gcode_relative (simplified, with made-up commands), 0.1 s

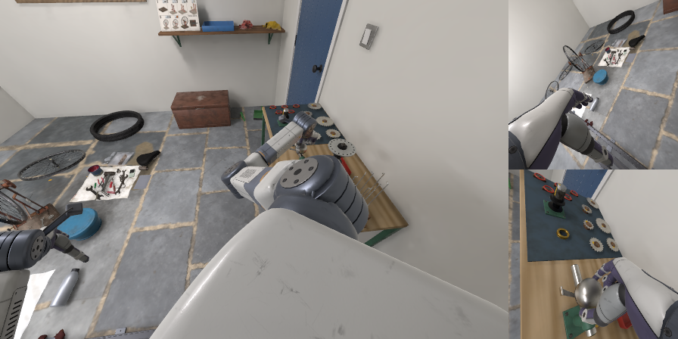R 190 -745 102, 0 0 -100, -14 -99 0, 38, tips 14 11 124, 15 83 126, 6 45 63, -10 42 56, -22 42 51. L 622 50 144, 0 0 -100, -100 0 0, 96, tips 15 12 123, 21 -106 124, 4 -106 125, -13 -107 122, -28 -104 102. Base. Head -61 49. Camera 87 -69 662, 32 -58 -75, -88 -48 0

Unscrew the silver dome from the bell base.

T1 G91 G1 X0.2 Y0.1 Z-0.5 A0.1 B-0.2 C-10.9 S42.4
